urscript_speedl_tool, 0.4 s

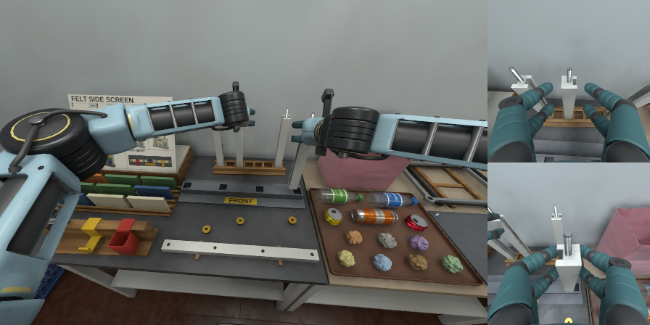R 186 275 426, 6 55 83, 100 0 -6, 24, tips 19 -20 129, 19 20 130, -19 20 130, -19 -20 130. L -21 302 558, 2 55 83, 100 0 -2, 44, tips 19 30 131, 19 -31 131, -19 -31 131, -19 31 131. Base. Head 4 42. Camera 596, 0 68 74, 100 0 0

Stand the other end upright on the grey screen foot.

speedl(in_tool([0.000, -0.001, 0.001, 0.00, 0.00, 0.00]), a=5) # right
rq_move(235) # right
set_thumb([0.000, 0.000, 0.000]) # right
set_index([0.000, 0.000, 0.000]) # right
set_middle([0.000, 0.000, 0.000]) # right
set_ring([0.000, 0.000, 0.000]) # right
speedl(in_tool([-0.015, 0.002, 0.086, 0.00, 0.00, 0.00]), a=5) # left
rq_move(168) # left
set_thumb([0.000, -0.015, 0.000]) # left
set_index([0.000, 0.015, 0.000]) # left
set_middle([0.000, 0.016, 0.000]) # left
set_ring([0.000, -0.015, -0.002]) # left
set_base([0.000, 0.000, 0.000])
set_head([0.00, 0.00])
